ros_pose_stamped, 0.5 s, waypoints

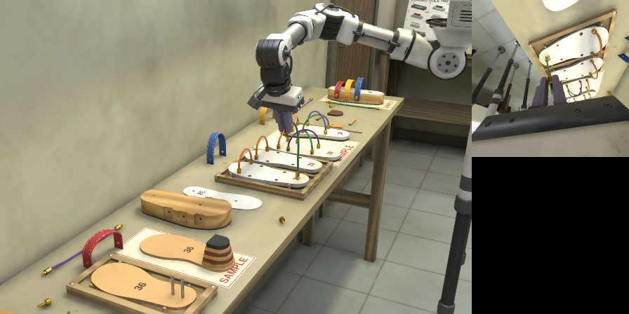R 569 398 199, -5 -37 -93, 99 -12 0, 11. Base. Camera 74 1677 659, 42 -83 -37, -89 -45 0
pose: {position: {x: 0.5693, y: 0.3976, z: 0.1987}, orientation: {x: 0.735, y: 0.651, z: -0.142, w: 0.125}}
gripper: {position: 0.0106}
base: {forward: 0.0000, left: 0.0000, turn_left: 0.000}

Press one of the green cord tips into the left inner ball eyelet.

pose: {position: {x: 0.6437, y: 0.3370, z: 0.1224}, orientation: {x: 0.724, y: 0.638, z: -0.197, w: 0.174}}
gripper: {position: 0.0000}
base: {forward: 0.0000, left: 0.0001, turn_left: 0.000}
